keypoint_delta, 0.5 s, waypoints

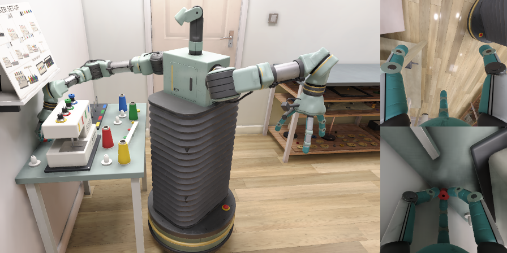R -674 667 1124, -24 94 -23, 60 -4 -80, 19, tips 0 -18 146, 15 9 146, -15 8 146. L 379 421 769, 0 100 0, -75 0 67, 142, tips 0 82 147, 71 -41 147, -71 -41 147. Base. Camera 698, 2 46 89, 100 -3 0

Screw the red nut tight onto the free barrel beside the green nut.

R524489577472486501453494523t500512494i484491490m514492492 L500500500500500500500500500 B500500500
